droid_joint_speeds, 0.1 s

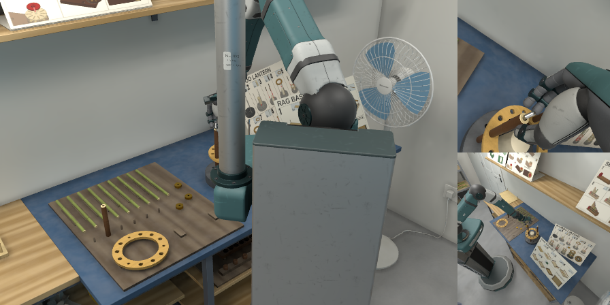R joints -37 45 105 -8 0, 522 363 1083, 0 0 -100, 80 60 0, 26, tips 16 26 124, 24 67 125, 6 67 125. Torso joints 888. Base. Camera -846 -12 1764, 85 21 -48, 23 -97 -2

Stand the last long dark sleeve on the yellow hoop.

[-0.05, -0.30, 0.04, 0.26, 0.04, 0.72, 0.000, 0.000, 0.000, 0.000, 0.000, 0.000, 0.000, 0.000, 0.000, -0.001, 0.000, 0.000, 0.00]
